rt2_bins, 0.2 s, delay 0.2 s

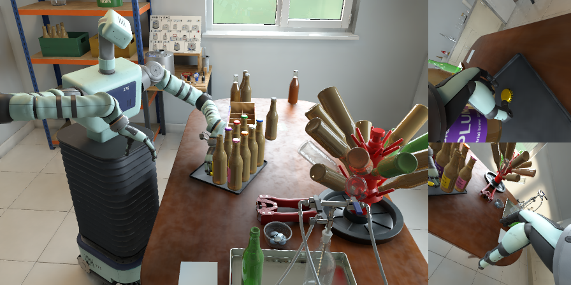R 469 -243 278, 0 0 -100, 94 34 1, 81, tips 13 -10 103, 18 89 104, 3 90 105. L 505 126 17, 12 4 -99, -27 96 0, 22, tips 13 -15 90, 13 -63 91, 6 -37 62. Base. Camera 1241 -951 899, -49 72 -49, 83 56 0

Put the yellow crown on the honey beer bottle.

0 128 128 128 128 128 128 0 128 128 128 128 128 128 128 128 128 128 128 127 128 128 128 184 128 128 128 128 128 128 128 128 128 128 128 128
